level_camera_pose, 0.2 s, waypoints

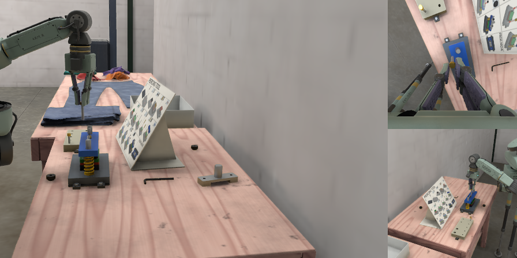R -353 271 1373, 0 100 0, 100 0 -10, 12. Base. Camera 497, 1 25 97, 100 -4 0
R412568593500600500600500490012 B500500500

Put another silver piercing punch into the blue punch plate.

R421571577500600500600500492008
